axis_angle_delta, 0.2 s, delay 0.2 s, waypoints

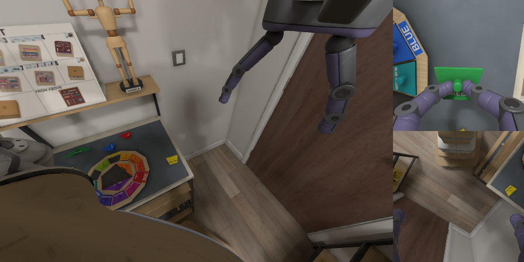R 283 24 530, 0 0 -100, 0 100 0, 126, tips 0 -74 146, 0 74 147. L -36 635 90, -6 -13 -99, -89 46 0, 7, tips 0 11 145, 0 -12 146. Base. Camera 84 44 651, 61 33 -72, 48 -88 0

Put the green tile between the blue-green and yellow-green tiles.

right position: -0.1 0.0 0.0; rotation: 0.92 -0.38 -0.11 0.1
left position: 4.2 -0.1 -0.1; rotation: 0.00 0.00 -1.00 37.7; gripper: 0.0; thumb: 0.0 -1.0 -0.5; index: 0.0 1.6 -0.7
base: 0.0 0.0 0.0
